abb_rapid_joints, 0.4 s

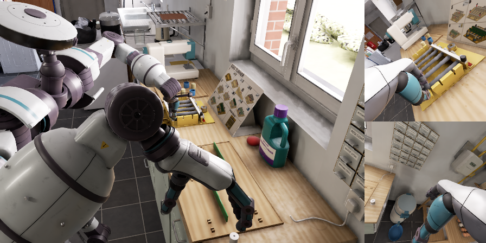R joints 98 72 -45 112 78 -94 34, 622 -423 478, 0 0 -100, 100 0 0, 119, tips 21 -14 152, 30 130 154, 6 130 155. L joints 111 99 -115 130 51 -102 138, 361 600 75, -1 -1 -100, 24 -97 0, 6, tips 22 -44 153, 30 -70 155, 6 -70 155. Torso joints 519. Base. Camera 644 -823 922, -14 84 -52, 99 17 1
T_ROB_R: MoveAbsJ [98.1,72.3,-45.5,111.6,78.3,-94.3,33.7], vmax, fine, tool0;
T_ROB_R: g_MoveTo 119.0;
T_ROB_R: Set_thumb [21.3,-13.5,151.9];
T_ROB_R: Set_index [29.9,129.6,153.6];
T_ROB_R: Set_middle [5.8,130.3,154.5];
T_ROB_L: MoveAbsJ [110.6,98.8,-115.5,130.3,50.8,-101.7,138.4], vmax, fine, tool0;
T_ROB_L: g_MoveTo 5.8;
T_ROB_L: Set_thumb [22.0,-43.7,153.0];
T_ROB_L: Set_index [29.6,-69.5,154.6];
T_ROB_L: Set_middle [5.8,-70.3,154.9];
Set_torso [518.8];
Set_base [0.0,0.0,0.0];

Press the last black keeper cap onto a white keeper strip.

T_ROB_R: MoveAbsJ [98.2,72.1,-45.5,111.5,78.1,-94.5,33.7], vmax, fine, tool0;
T_ROB_R: Set_thumb [21.3,-13.4,152.0];
T_ROB_R: Set_index [30.0,129.5,153.6];
T_ROB_R: Set_middle [5.7,130.2,154.5];
T_ROB_L: MoveAbsJ [109.8,98.2,-116.2,129.6,50.5,-100.6,139.2], vmax, fine, tool0;
T_ROB_L: g_MoveTo 0.0;
T_ROB_L: Set_thumb [24.0,-65.8,145.0];
T_ROB_L: Set_index [28.8,-56.0,148.5];
T_ROB_L: Set_middle [5.8,-62.1,150.7];
Set_base [0.0,-0.2,0.0];
